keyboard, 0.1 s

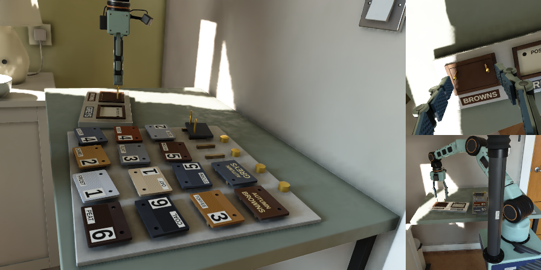R -229 231 993, 0 100 1, 24 1 -97, 73. Base. Camera 319, 4 37 93, 99 -11 0

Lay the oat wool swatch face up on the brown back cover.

> d7 r3 s19 e2 x9
